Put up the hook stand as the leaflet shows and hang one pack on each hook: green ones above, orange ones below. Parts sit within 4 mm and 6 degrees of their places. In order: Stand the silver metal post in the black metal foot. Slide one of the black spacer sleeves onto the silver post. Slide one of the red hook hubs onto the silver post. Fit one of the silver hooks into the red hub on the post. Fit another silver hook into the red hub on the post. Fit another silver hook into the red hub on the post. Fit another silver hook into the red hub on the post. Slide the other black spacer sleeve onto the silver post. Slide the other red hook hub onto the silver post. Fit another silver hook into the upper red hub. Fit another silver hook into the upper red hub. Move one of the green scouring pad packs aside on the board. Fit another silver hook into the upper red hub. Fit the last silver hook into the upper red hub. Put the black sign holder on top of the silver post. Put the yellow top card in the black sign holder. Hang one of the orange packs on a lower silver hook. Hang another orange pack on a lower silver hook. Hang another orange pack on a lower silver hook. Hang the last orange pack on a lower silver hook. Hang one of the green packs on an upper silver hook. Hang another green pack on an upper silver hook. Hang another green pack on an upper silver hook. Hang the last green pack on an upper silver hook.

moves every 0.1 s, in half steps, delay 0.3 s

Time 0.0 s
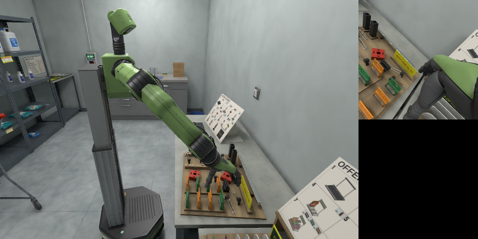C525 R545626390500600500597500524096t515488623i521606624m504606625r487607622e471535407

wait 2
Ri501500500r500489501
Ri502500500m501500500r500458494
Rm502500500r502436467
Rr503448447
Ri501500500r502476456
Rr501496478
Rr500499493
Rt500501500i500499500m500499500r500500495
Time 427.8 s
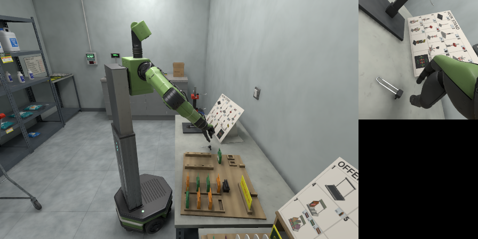C525 R558655523537593491544492590019t515524624i515571626m506544574r490541566e497564463

R543474499493506484500
R562460497491508477500t500499500
R575450495488510474500
R579442493486512473500
R575438492486514473500
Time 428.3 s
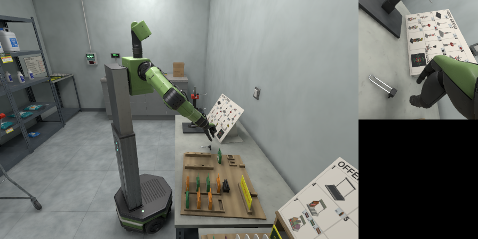C525 R563652523542590487545492589020t515522625i515571626m506544574r490541566e497564463

R570434491486514473500
R566430487486516473500
R563428485487518476500
R559424482487518476500
R555422481488520477500
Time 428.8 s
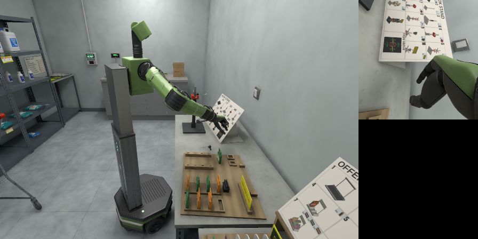C525 R583635520560575472553490585020t515522624i515572626m506544574r490541566e499566465

R549418479487520478500
R543414476488522480500
R537410474488524480500
R532408474489526483500
R527408473490526484500
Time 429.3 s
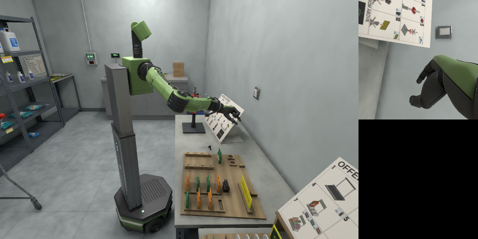C525 R598614514567557452565488575020t515522624i515572626m506544574r490541566e502569467

R522406471490526487500
R514404465492528488500
R505402463494530492500
R497400461495532493500
R485404462498532496500
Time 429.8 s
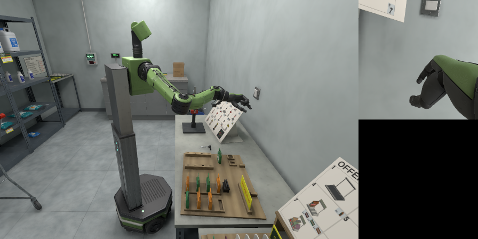C525 R606589506560542432578483560020t515522624i515572626m506544574r490541566e506574472

R475408461500532500500
R464410462502532504500
R457414461505532507500
R447418466509530511500
R441424471513528513500
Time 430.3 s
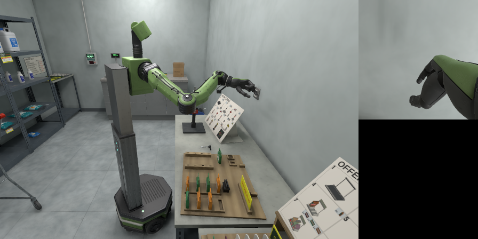C525 R603564495540538417592481535020t515522624i515572626m506544574r490541566e514575479

R447442479511520512500
R459464487508512509500
R475484492505506507500
hold
hold
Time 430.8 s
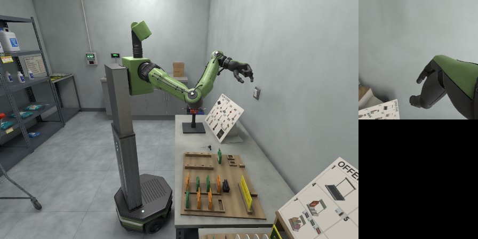C525 R589544488515549414599489510020t515522624i515572626m506544574r490541566e523571487

hold
B500500501
B500500507
B500500519
R500500503 B500500534
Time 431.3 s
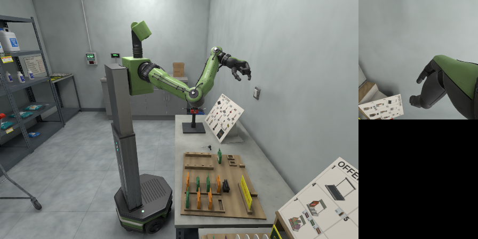C525 R586542487510551415599492507020t515522624i515572626m506544574r490541566e525569488

B500500547
R500500506 B500500557
B500500565
B500500571
R499498502 B500500574
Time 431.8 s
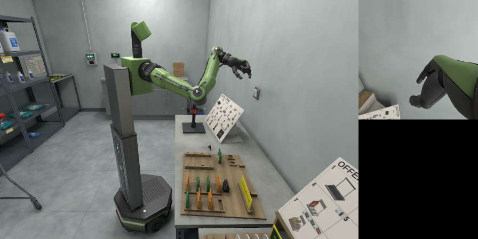C525 R592542502518551416598492516020t515522624i515572626m506544574r490541566e531570498

R500498503 B500500574
B500500573
B500500568
B500500560
R498500499 B500500550
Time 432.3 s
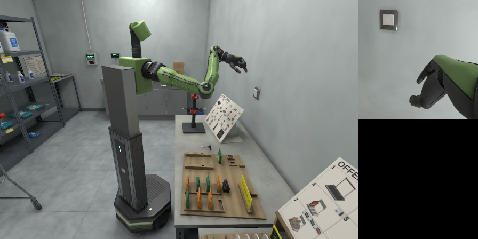C525 R603542549540551424591492542020t515522624i515572626m506544574r490541566e545570528

B500500538
R500498497 B500500525
B500500512
R501498496 B497500504
B491500503
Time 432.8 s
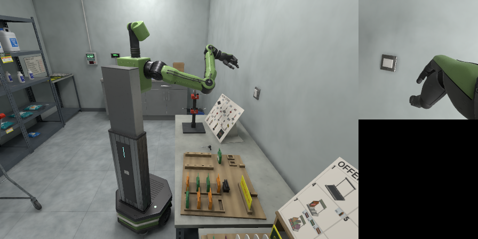C525 R602542588555551434580492560020t515522624i515572626m506544574r490541566e550570555

B482500507
R495498496 B473500511
B465500515
B459499518
B452499521
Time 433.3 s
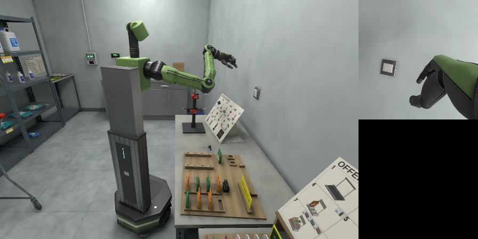C525 R600542590557551435578492562020t515522624i515572626m506544574r490541566e548569555

B446499522
B442499525
B437498528
B433498529
B431498528
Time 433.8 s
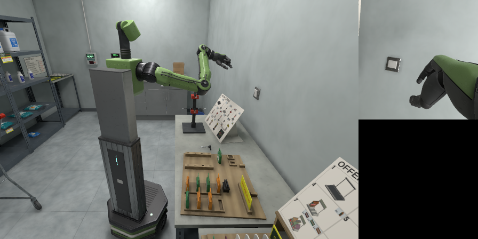C525 R588542581561551439574492567020t515522624i515572626m506544574r490541566e539569543

B429498529
B429498530
R500500500 B430498530
B430498530
B433498529
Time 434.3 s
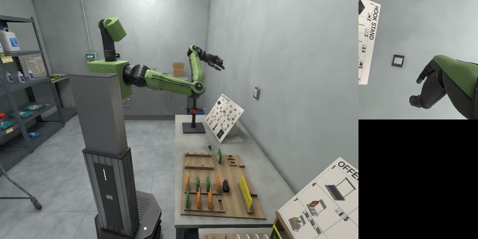C525 R570542563568551447565492576020t515522624i515572626m506544574r490541566e525569517

B437498527
B440498525
B445499522
B451499519
B459499517
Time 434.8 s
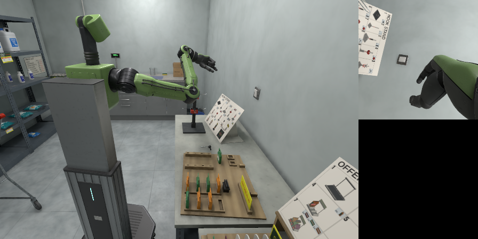C525 R557542547573551455557491582020t515522624i515572626m506544574r490541566e517570500

R500500503 B466499515
R500502506 B473499511
B481500507
B489500504
hold
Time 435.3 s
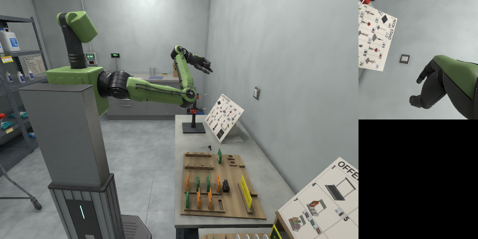C525 R548542534576551460551491586020t515522624i515572626m506544574r490541566e512569484

hold
hold
hold
hold
hold
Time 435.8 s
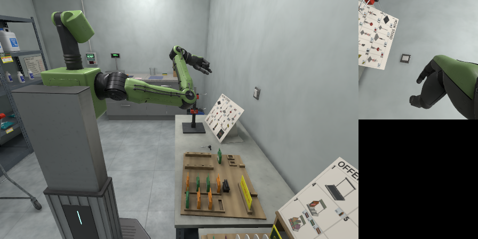C525 R547542531577551461550491586020t515522624i515572626m506544574r490541566e511569480

hold
hold
R499502502
R500508500e500508500
R498520499e500520500
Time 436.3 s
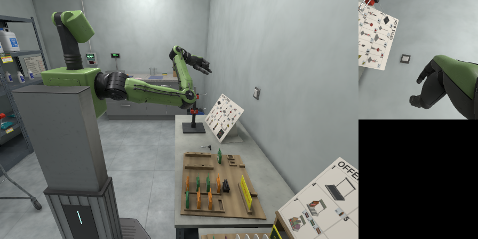C525 R546542531577551461549491587020t515522624i515572626m506544574r490541566e511569481

R498532499e500534500
R500542500e500542500
R500552500e501546496
R501556498e501548493
R501552498e501546496
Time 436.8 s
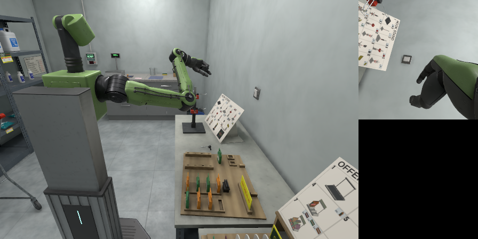C525 R546546531577551461549491587020t515522624i515572626m506544574r490541566e511574481

R501544498e500544500
R498546499e500544500
R498546499e500544500
R498546499e500544500
R501544498e500544500
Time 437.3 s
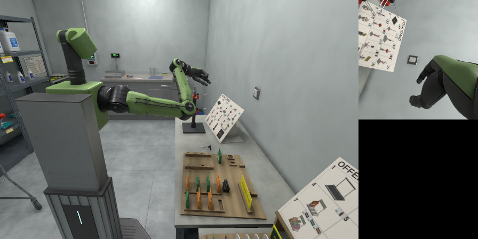C525 R546560531577551461550492586020t515522624i515572626m506544574r490541566e511587480

R500544500e500544500
R500546500e500544500
R498546499e500544500
R500544497e500544500
R500540497e500542500
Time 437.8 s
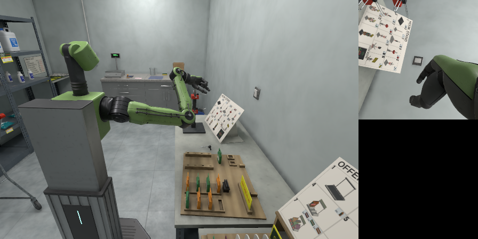C525 R546573532577551461550492586020t515522624i515572626m506544574r490541566e511599480

R501534498e499540504
R500524500e499530504
hold
hold
hold
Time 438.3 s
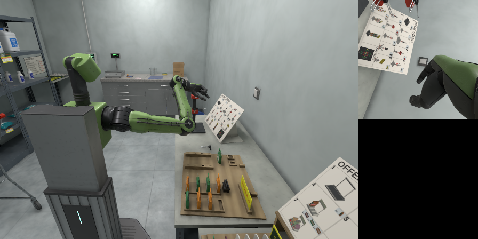C525 R546584531577551461549491587020t515522624i515572626m506544574r490541566e511611481

hold
R500502500
R500504500
R499520507
R500542516
